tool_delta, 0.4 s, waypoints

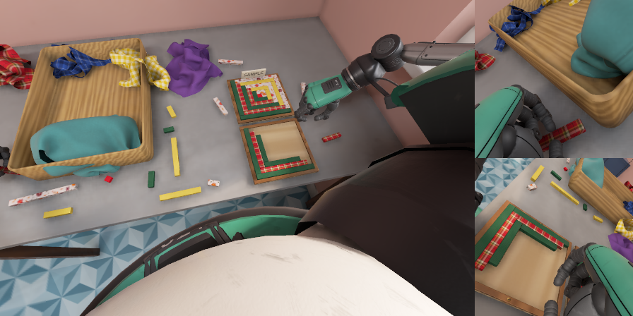R 223 463 344, 0 100 -1, -99 0 -11, 10, tips 17 29 106, 17 65 108, 6 43 74, -10 40 66, -21 39 59. L -604 523 203, 18 98 -4, -10 -2 -100, 4, tips 17 -33 107, 18 -59 108, 7 -44 67, -10 -40 59, -21 -40 54. Base. Head -27 61. Camera 547, 3 90 43, 100 -4 0

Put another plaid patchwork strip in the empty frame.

R500500500500500500501t500500500i500500500m500500500r500500500l500500499 L507501463500500500496t501493496i501507497m500499496r500499498l500499498
